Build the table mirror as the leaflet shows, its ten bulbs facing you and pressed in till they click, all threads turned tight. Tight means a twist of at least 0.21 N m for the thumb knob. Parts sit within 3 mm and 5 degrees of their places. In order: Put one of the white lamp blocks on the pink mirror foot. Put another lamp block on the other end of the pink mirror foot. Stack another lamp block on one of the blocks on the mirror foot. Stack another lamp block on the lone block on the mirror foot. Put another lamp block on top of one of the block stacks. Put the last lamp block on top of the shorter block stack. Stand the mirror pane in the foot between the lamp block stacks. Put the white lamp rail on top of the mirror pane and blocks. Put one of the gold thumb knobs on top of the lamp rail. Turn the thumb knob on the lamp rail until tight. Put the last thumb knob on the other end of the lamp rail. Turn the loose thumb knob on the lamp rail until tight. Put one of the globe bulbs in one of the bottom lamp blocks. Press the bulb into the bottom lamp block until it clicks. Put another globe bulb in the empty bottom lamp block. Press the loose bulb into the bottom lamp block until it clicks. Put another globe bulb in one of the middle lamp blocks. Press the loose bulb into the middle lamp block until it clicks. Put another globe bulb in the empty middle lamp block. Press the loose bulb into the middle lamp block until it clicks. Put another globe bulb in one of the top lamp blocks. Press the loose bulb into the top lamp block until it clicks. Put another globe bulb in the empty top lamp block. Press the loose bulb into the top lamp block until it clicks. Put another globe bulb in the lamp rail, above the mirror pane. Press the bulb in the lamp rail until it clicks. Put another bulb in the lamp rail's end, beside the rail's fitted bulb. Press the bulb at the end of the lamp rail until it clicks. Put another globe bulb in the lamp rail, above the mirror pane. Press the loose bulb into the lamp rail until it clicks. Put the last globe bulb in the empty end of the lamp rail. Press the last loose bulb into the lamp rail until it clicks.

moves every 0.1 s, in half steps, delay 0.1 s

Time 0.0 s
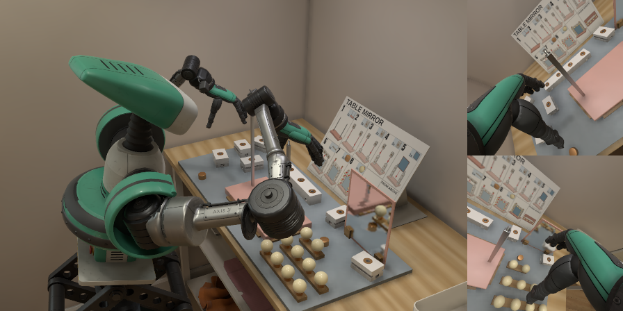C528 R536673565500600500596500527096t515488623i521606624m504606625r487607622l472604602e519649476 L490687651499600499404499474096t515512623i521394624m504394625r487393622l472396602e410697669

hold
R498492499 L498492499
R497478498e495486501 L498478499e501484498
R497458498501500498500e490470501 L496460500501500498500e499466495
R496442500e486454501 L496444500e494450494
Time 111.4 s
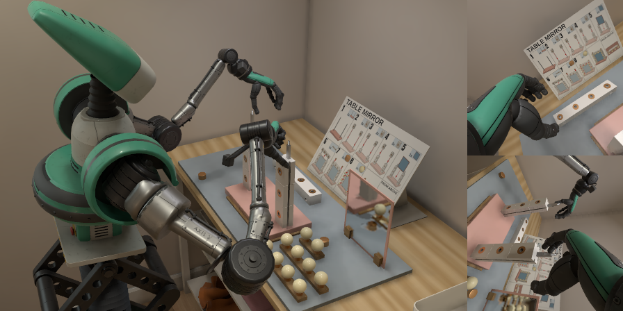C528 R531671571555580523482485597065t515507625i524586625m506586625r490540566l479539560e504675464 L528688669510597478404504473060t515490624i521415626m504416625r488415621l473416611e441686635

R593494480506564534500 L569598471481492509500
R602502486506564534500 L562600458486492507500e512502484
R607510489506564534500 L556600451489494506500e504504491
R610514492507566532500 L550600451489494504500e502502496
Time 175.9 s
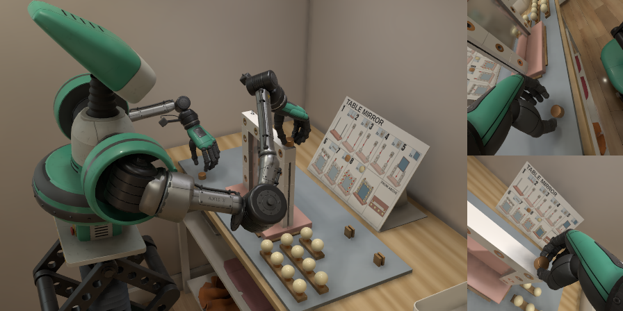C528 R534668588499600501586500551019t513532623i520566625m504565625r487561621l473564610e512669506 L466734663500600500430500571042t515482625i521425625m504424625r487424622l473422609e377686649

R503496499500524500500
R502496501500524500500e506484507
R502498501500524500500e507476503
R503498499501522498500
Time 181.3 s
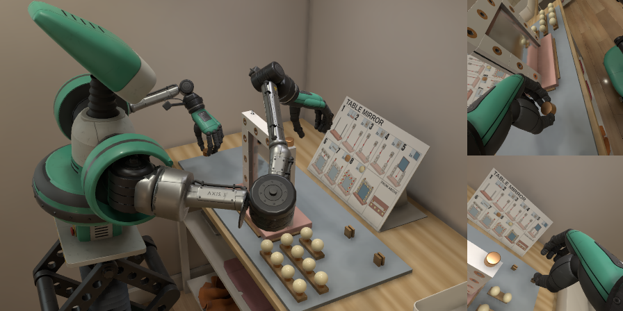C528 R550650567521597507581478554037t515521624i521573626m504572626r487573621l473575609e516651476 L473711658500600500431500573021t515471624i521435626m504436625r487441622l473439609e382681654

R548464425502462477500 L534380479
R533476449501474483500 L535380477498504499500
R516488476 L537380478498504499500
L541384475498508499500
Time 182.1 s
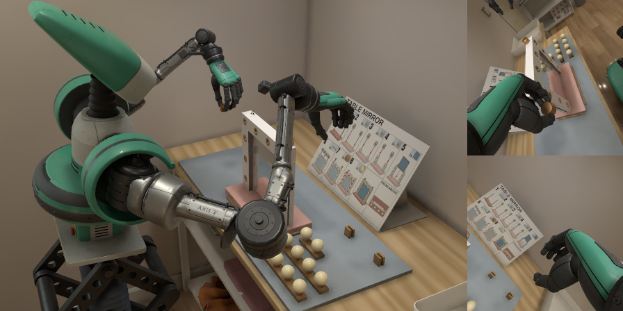C528 R557645557531594513566468568037t515521624i521573626m504572626r487573621l473575609e511652463 L492667648499600499442500581021t514471624i522435626m504436625r487441622l473439609e414666661

L604458452501532498500t501488497e616444475
L592488459501528498500e594464469
L561510474501518498500
L527518490499508497500
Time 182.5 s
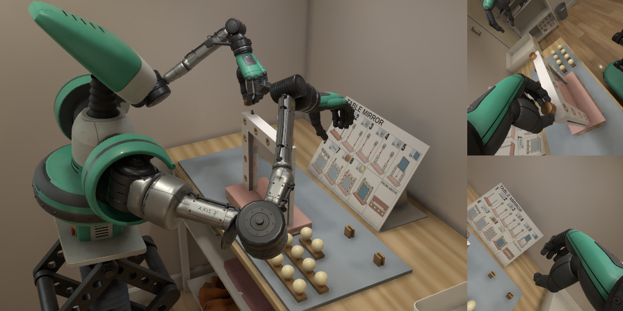C528 R558645556531594513566468568037t515521624i521573626m504572626r487573621l473575609e511652463 L510663640499600500457499590021t514471624i521435626m504436626r487441622l473439609e433657656

L507512499
hold
L500498500501500498500
hold
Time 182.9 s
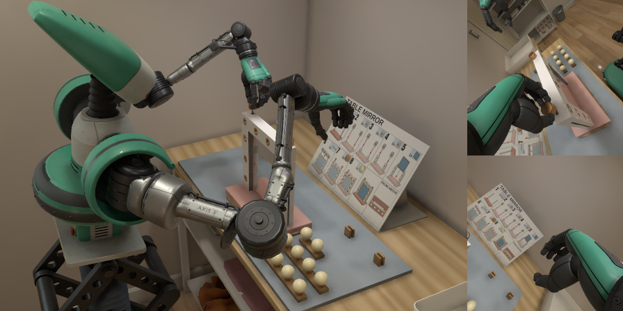C528 R557645557531594513566468568037t515521624i521573626m504572626r487573621l473575609e511652463 L511664639500600500458500591021t514471624i521435626m504436626r487441622l473439609e433658656

hold
hold
L497500501
L497504501
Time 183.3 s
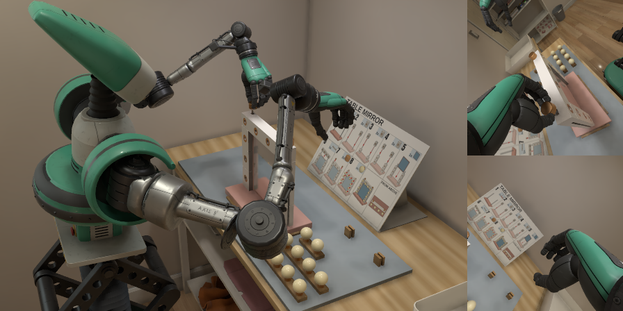C528 R557645557531594513566468568037t515521624i521573626m504572626r487573621l473575609e511652462 L511664639500600500458500591021t514471624i521435626m504436626r487441622l473439609e433658656

L497506501
L496510503500498500500
L496510503t502489497
L497512501
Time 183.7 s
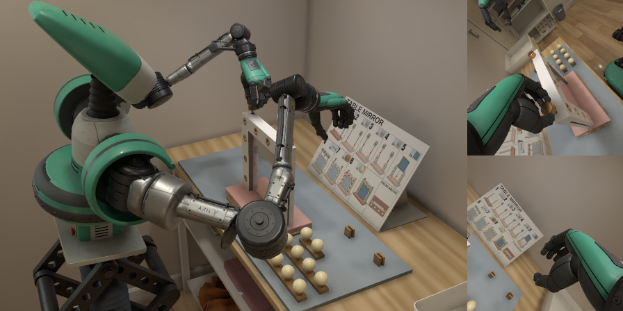C528 R557645557531594513566468568037t515521624i521573626m504572626r487573621l473575609e511652463 L510666640500600500458500591021t514471624i521435626m504436626r487441622l473439609e432659656

L500510500
L500512500
L500512500
L500510500
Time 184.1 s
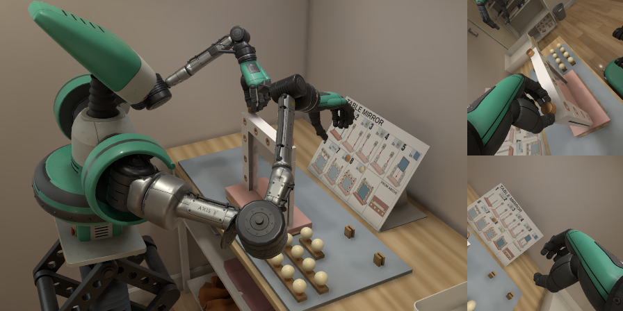C528 R557645557531594513566468568037t515521624i521573626m504572626r487573621l473575609e511652463 L510668640500600500458500591021t515471624i521435626m504436626r487441622l473439609e431660656

L500506500
L500500500
hold
hold
hold
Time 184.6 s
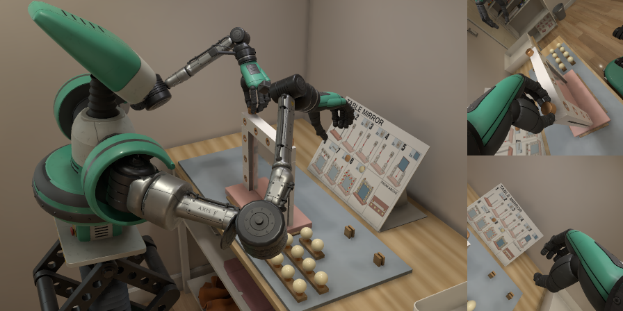C528 R557645557531594513566468568037t515521624i521573626m504572626r487573621l473575609e511652463 L510669640500600500458500591021t515471624i521435625m504436625r487441622l473439609e431661656

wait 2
L510498507t501491498i500506499m500503499
L520498514503502499500t500497500i500502500m500501500
L522500524t499501500i499500500m500499500r500499500l500499500
L512500530t498502500i499501499m500497500r500498500l500498500
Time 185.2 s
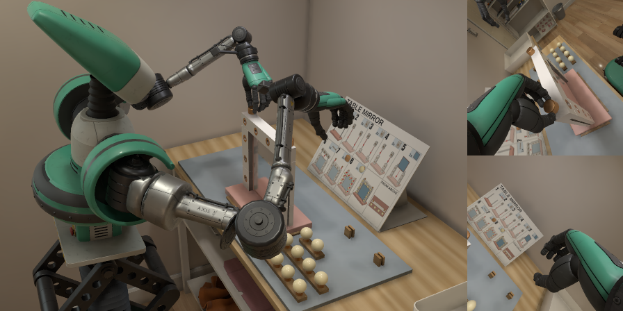C528 R557645556531594514566468568037t515521624i521573626m504572626r487573621l473575609e511652462 L513668642501600501459500591021t516470624i522431626m504437625r487441622l473439609e434659655

L485500517t500504500i500501499m500496500r500497500l500497500
L461500499t500504500i500501499m500497500r500497500l500497500
L445500485t500506500i500500499m500494500r500493500l500493500
L440498481i501505499r500490500l500490500
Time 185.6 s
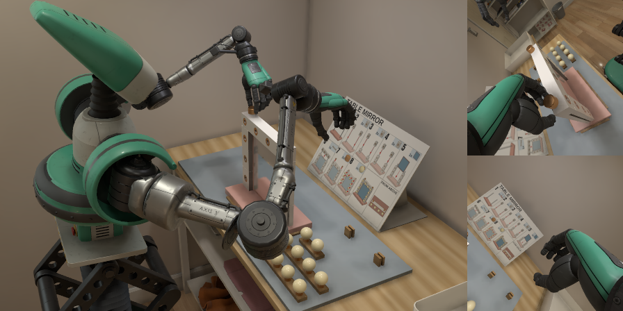C528 R558645556531594514566468568037t515521624i521573626m504572626r487573621l473575609e511652462 L509669642501600501458500591035t515475624i521424626m503427626r487436622l473434609e430661657

L441498479t500503500i500506498
L448500478i500503499m501507498
L475500477i500501500m500505499
L512500484i500499501m500501500r502507498
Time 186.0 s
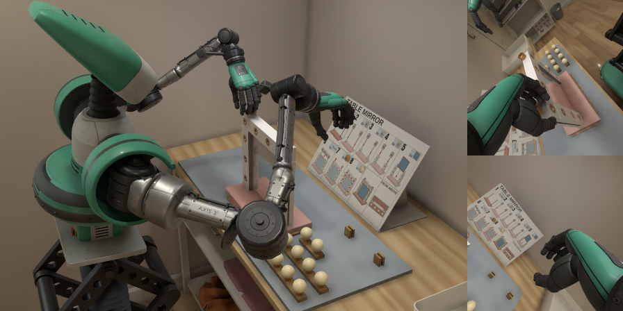C528 R557645557531594514566468568037t515521624i521573626m504572626r487573621l473575609e511652463 L500669638501600501458499591034t515478624i521430625m504429625r487426622l473426609e423663659

L559498506r501504499
L586500529r500501500
L567500541
L527500537r500499500
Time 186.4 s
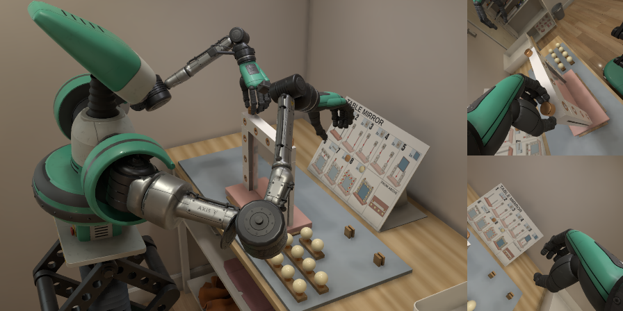C528 R558645556531594513566468568037t515521624i521573626m504572626r487573621l473575609e511652463 L513669642500600500458500591035t515478624i521429626m504429625r488429621l473426609e434660655

L484498519
L460498496
L448500484i500504499
L445500481i501508499e449514520
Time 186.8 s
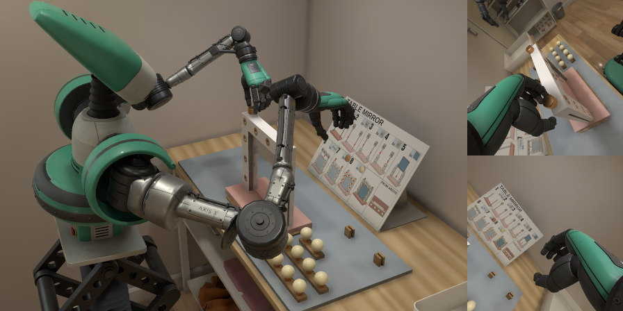C528 R558645556531594514566468568037t515521624i521573626m504572626r487573621l473575609e511652462 L509669642501600501458500591039t515478624i521424626m504425626r488428621l473426609e430661657

L444500478i500508499
L449500476i500502500m501508499
L475500477i500499500m500505499r501505500
L512498484m500501500r500506500
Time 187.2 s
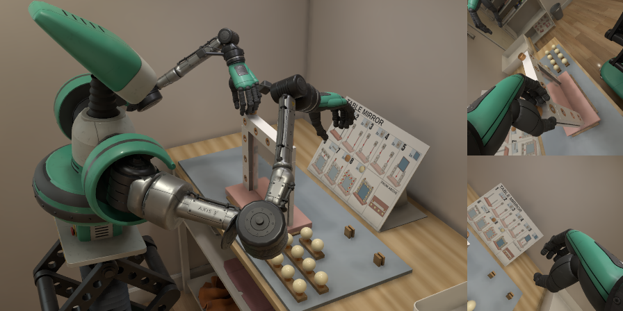C528 R557645557531594514566468568037t515521624i521573626m504572626r487573621l473575609e511652463 L500669638501600501458499591034t515478624i521430625m504430625r488427622l473426609e422663659

L559500506m500499500
L586500529r500501500
L569500541t500499500r500499500
L529500538
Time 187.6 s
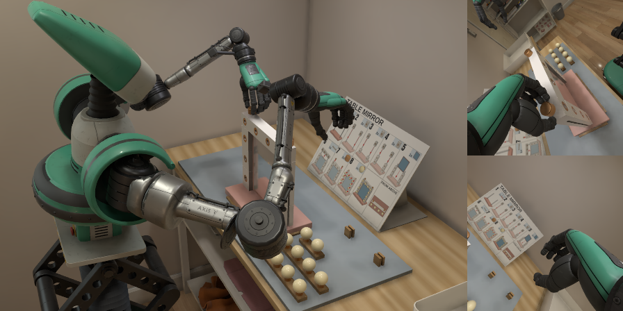C528 R557645557531594513566468568037t515521624i521573626m504572626r487573621l473575609e511652463 L512669641500600501458500591034t515478624i521429625m504429625r487429622l473426609e431661656

L484498519
L459498498
L446500483
L443500480i501508499
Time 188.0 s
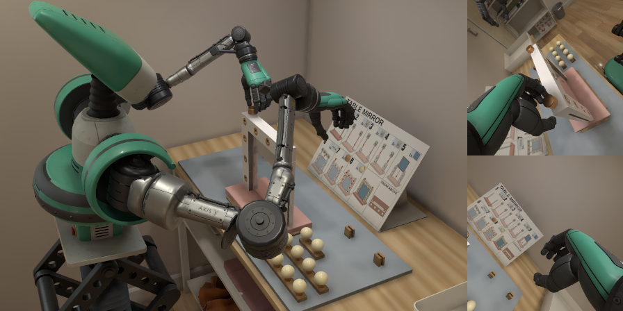C528 R558645556531594514566468568037t515521624i521573626m504572626r487573621l473575609e511652462 L509669642501600501458500591038t515478625i521423626m504425626r487428622l473426609e430661657

L444500478i500508499
L450500479i500502500m501508498
L477500478i500499500r501505499
L512500484m500501500r501507499
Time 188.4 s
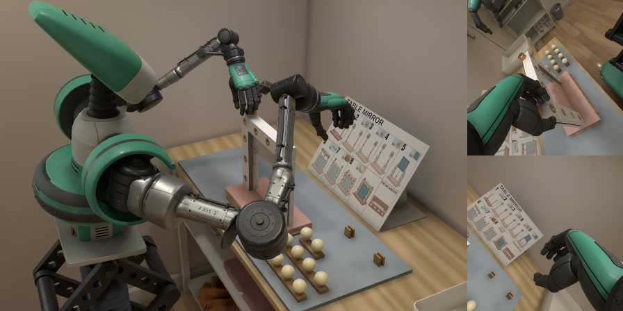C528 R557645557531594514566468568037t515521624i521573626m504572626r487573621l473575609e511652463 L500669638501600501458499591033t515477624i521430625m504430625r487426622l473426609e423664659

L557498505m500499500
L584500528r500501500
L567500541r500499500
L529500538
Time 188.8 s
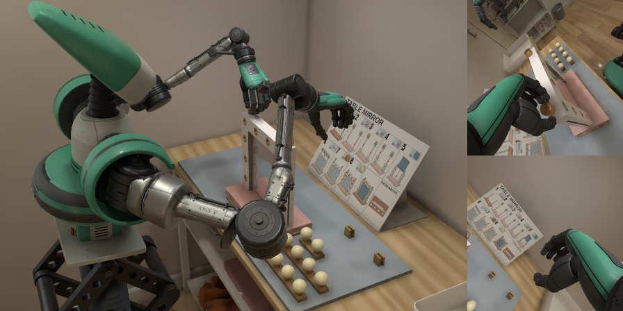C528 R558645556531594513566468568037t515521624i521573626m504572626r487573621l473575609e511652463 L513669642500600501458500591034t515477624i521429625m504429625r487429622l473426609e434660655

L484498519e484496510
L460498496e462508520
L446500483i500503500
L443500480i501508500
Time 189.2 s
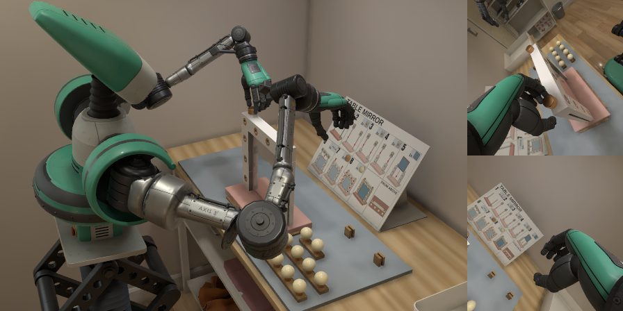C528 R558645556531594513566468568037t515521624i521573626m504572626r487573621l473575609e511652462 L510669643501600501458500591037t515477624i521422626m504428625r487428622l473426609e432660656

L444500478i500508500
L451500477i500502500m501508499
L477500478i500499500
L512500484m500501500r501506499
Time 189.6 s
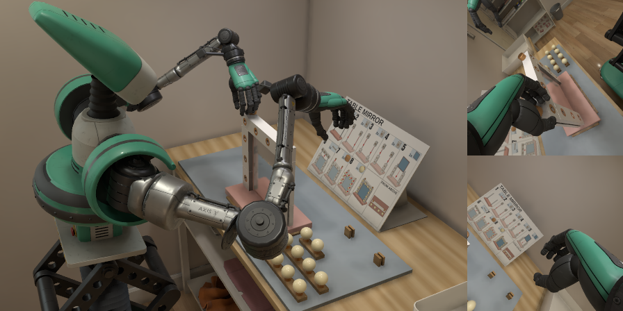C528 R557645557531594514566468568037t515521624i521573626m504572626r487573621l473575609e511652463 L500669638501600501458499591033t515477624i521430626m504430625r487426622l473426609e422663660

L559500506
L585500531r500501500
L567500541m500499500r500499500
L527500537
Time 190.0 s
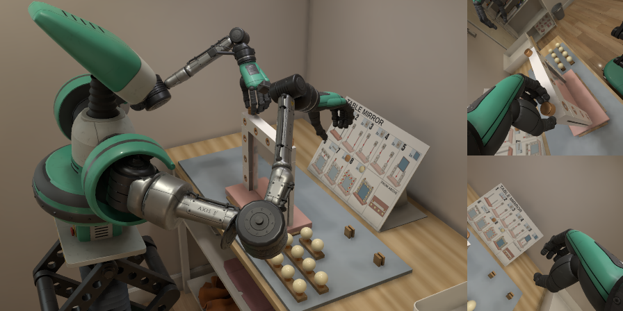C528 R558645556531594513566468568037t515521624i521573626m504572626r487573621l473575609e511652463 L513669642500600501458500591034t515477624i521429626m504429625r488429621l473426609e434660655

L484498519
L459498498
L448500484i500504499
L443500480i501508499
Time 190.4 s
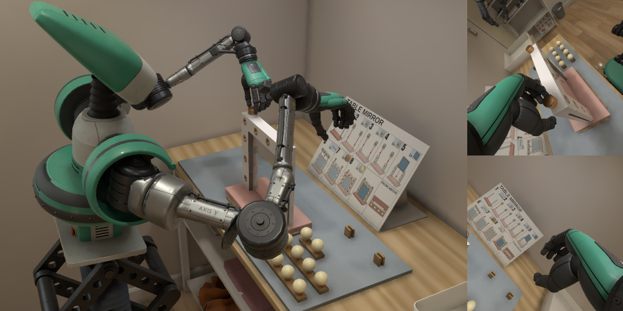C528 R558645556531594514566468568037t515521624i521573626m504572626r487573621l473575609e511652463 L509669642501600501458500591038t515477624i521423626m504425626r488428621l473426609e430661657

L444500478i500508498
L451500477i500502500m500508499
L477500478i500499500m500505499r501506499
L512500484m500501500r501507499
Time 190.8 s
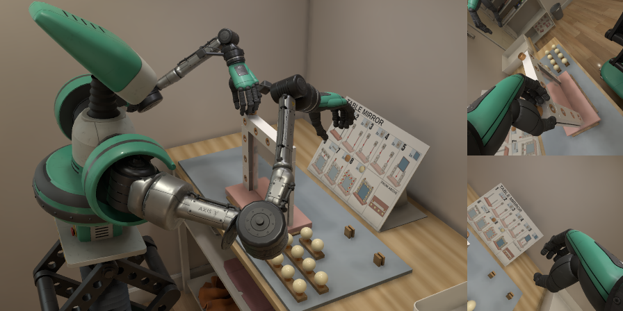C528 R557645556531594514566468568037t515521624i521573626m504572626r487573621l473575609e511652463 L501669638501600501458499591033t515477624i521430625m504429625r487425622l473426609e424663659

L557500505m500499500
L586500529r500500501
L569498541r500499500
L527500537
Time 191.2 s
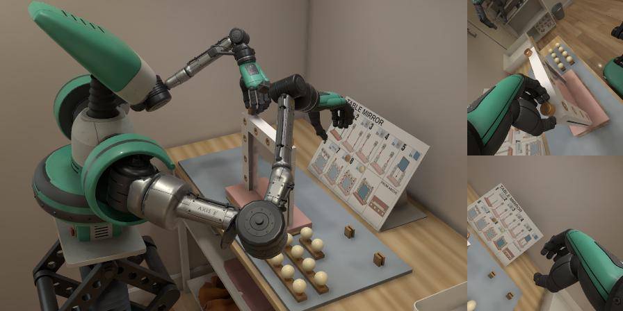C528 R558645556531594513566468568037t515521624i521573626m504572626r487573621l473575609e511652463 L513669642500600500458500591034t515477624i521429625m504429625r488429622l473426609e434660655

L484498519e482496509
L459498498
L448500484i500503500
L443500480i501508500
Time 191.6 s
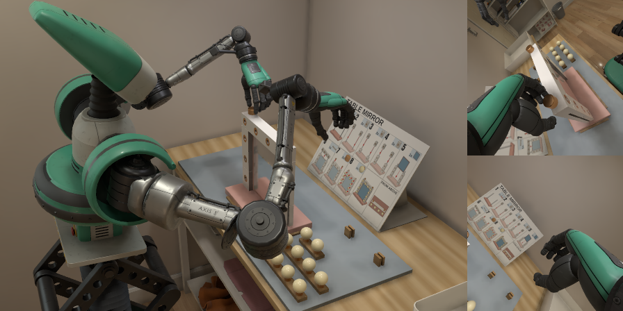C528 R558645556531594514566468568037t515521624i521573626m504572626r487573621l473575609e511652462 L509669642501600501458500591038t515477624i521423626m503425626r488429621l473426609e430661657

L444500478i500508499m501504499
L449500476i500502500m501508499
L477500478m501505499
L510500483i500499500m500501500r500506500
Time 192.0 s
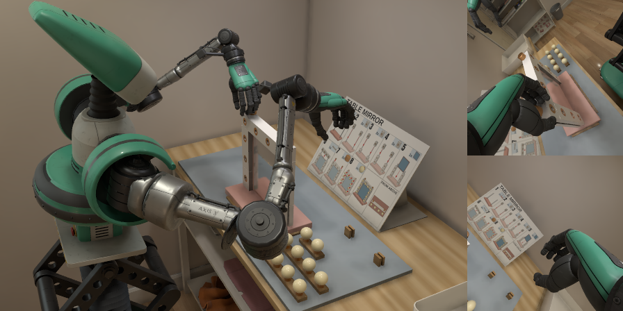C528 R557645557531594514566468568037t515521624i521573626m504572626r487573621l473575609e511652463 L500669638501600501458499591033t515477624i521430626m504430625r488427621l473426609e422663659

L548500501i500499500m500499500r500503500
L564500519r500501500
L548500520r500499500
hold
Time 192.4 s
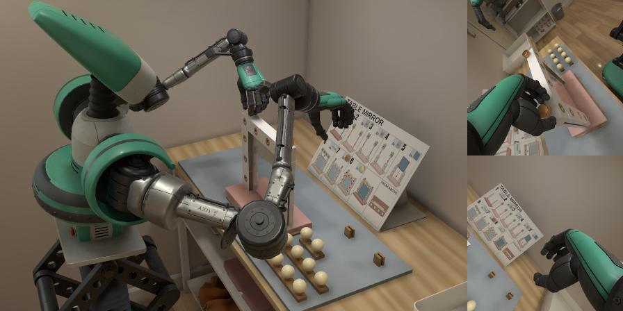C528 R558645556531594513566468568037t515521624i521573626m504572626r487573621l473575609e511652463 L510669640500600501458500591034t515477624i521429626m504429625r488429622l473426609e431661656

L498498504
hold
hold
hold
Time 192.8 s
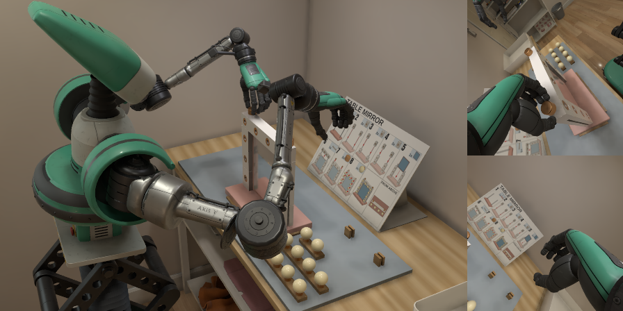C528 R557645557531594513566468568037t515521624i521573626m504572626r487573621l473575609e511652463 L510669640501600501458499591034t515477624i521429626m504429625r488428622l473426609e432661656

L516500517498498499500
L525500532
L505502522
L471502500
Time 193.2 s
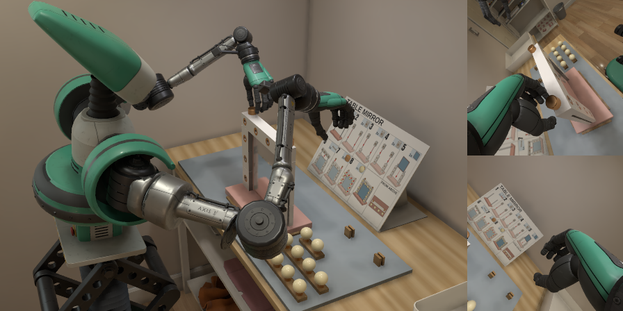C528 R557645556531594513566468568037t515521624i521573626m504572626r487573621l473575609e511652463 L513669644501600500458501591035t515477624i521427626m504429625r488428622l473426609e434660655

L450500485i500503499
L443500480
L444500478i500507499e452510517
L451500477i500502500m501507499
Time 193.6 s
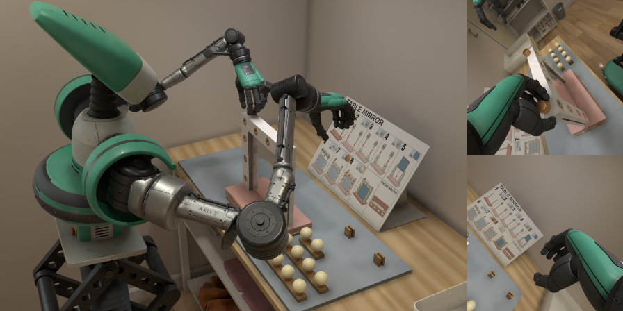C528 R557645556531594514566468568037t515521624i521573626m504572626r487573621l473575609e511652462 L504669640502600500458500591035t515477624i521430625m504425626r487424622l473426609e425663659

L477500478i500500501m500505499
L512500484m500501500r501506499
L559500506i500499500m500499500
L586498529r500501500
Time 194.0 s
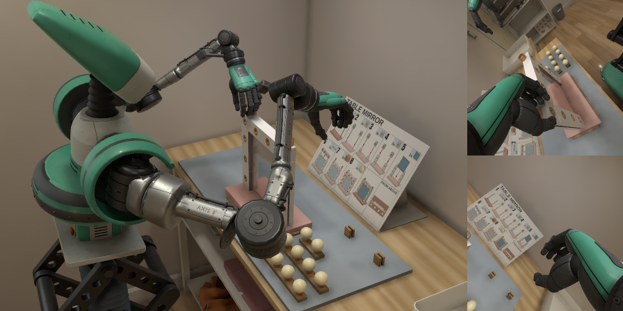C528 R557645557531594513566468568037t515521624i521573626m504572626r487573621l473575609e511652463 L503669637501600500458500591033t515477624i521429626m504430625r488429622l473426609e424663659

L567500541r500499500
L529500538500500500500
L484500519
L460498496
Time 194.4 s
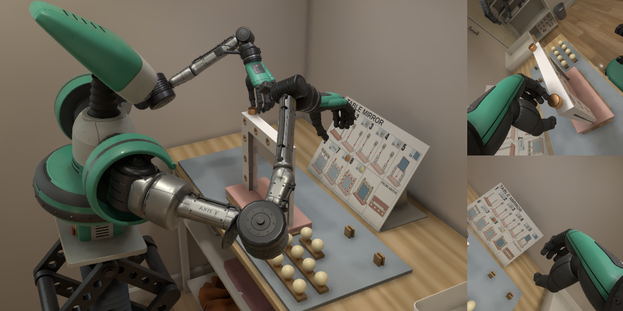C528 R558645557531594513566468568037t515521624i521573626m504572626r487573621l473575609e511652462 L514669644501600499458501591034t515477624i521428626m504429625r488428621l473426609e434659655

L447500482
L444500478i501506499
L446500479i500507499
L453500478i500502500m501506499
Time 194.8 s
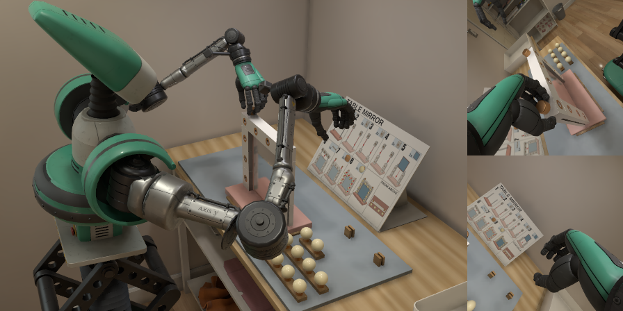C528 R558645556531594514566468568037t515521624i521573626m504572626r487573621l473575609e511652462 L505669640501600500458501591036t515477624i521429625m504424626r487426622l473426609e427662658

L477500478i500499500m500505499
L512500484m500501500r500506499
L557498505i500499500
L586498529r500501500
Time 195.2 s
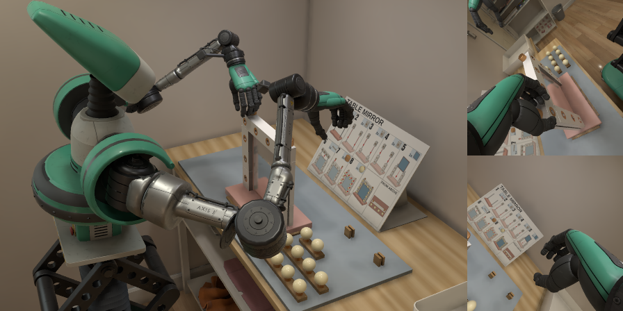C528 R557645557531594513566468568037t515521624i521573626m504572626r487573621l473575609e511652463 L505669638501600500458501591033t515477624i521429625m504429625r487429621l473426609e427663658

L569500541r500499500
L529500538
L484500519
L459498498e462508520
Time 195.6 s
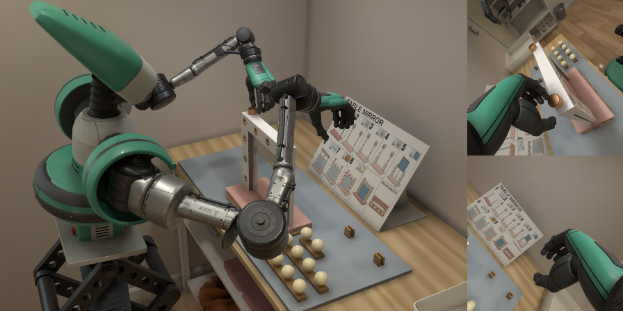C528 R558645557531594513566468568037t515521624i521573626m504572626r487573621l473575609e511652462 L513669644501600500458501591034t515477624i521427625m504429626r487428621l473426609e434660655

L449500482
L444500478i501506500
L445500476i500507499
L451500477m501506498
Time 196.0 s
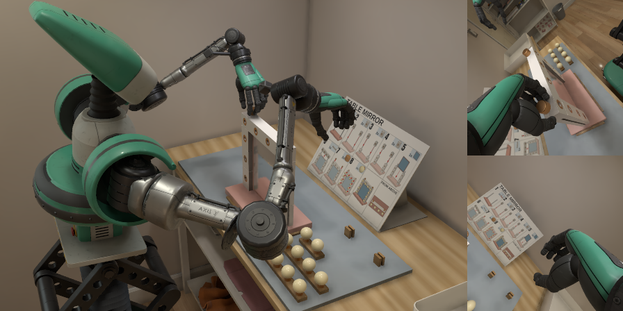C528 R558645556531594514566468568037t515521624i521573626m504572626r487573621l473575609e511652462 L504669640501600500458501591035t515477624i521429625m504426626r487425622l473426609e425663659

L477500478i500500499m500505498r501504500
L512498484i500499501m500501500r501505500
L559498506i500499501
L586500529m500499501
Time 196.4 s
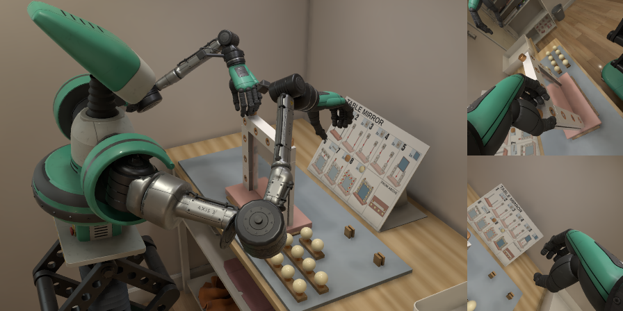C528 R557645557531594513566468568037t515521624i521573626m504572626r487573621l473575609e511652463 L505669638501600500458501591033t515477624i521429626m504429625r488429622l473426609e427663658

L567502541m500499500r500499500
L529500538r500499500
L484498519
L460498496
